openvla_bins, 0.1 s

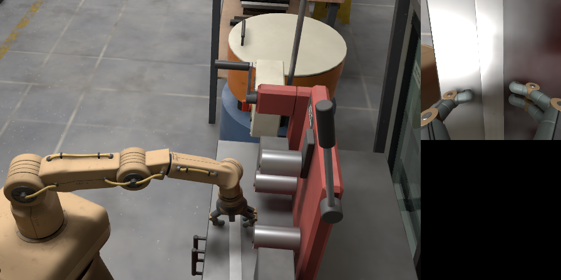R 62 222 1286, 10 64 76, 100 -5 -8, 46, tips 0 -31 108, 10 29 109, -10 29 109. Camera 1891, 3 -74 -67

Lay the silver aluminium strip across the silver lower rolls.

127 129 128 128 128 128 111 128 128 128 128 128 128 128 128 128
